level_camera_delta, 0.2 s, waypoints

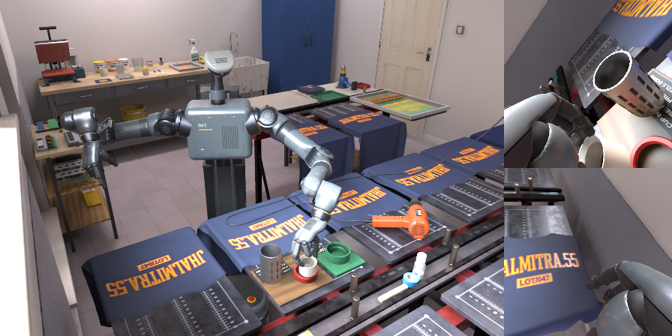R -552 636 1269, 32 92 24, -19 31 -93, 71, tips 17 -13 122, 29 105 124, 6 44 75, -13 40 67. L 162 816 994, 12 98 -17, 84 -1 54, 47, tips 16 -15 123, 26 -78 125, 6 -78 124, -13 -41 58. Base. Camera 937, -1 44 90, 100 2 0

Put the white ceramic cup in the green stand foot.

R500499501499500500501t500500500i500501500m500501500r500500500 L570500570500500500485t502481497i499512498m500508498r500500500 B500500500
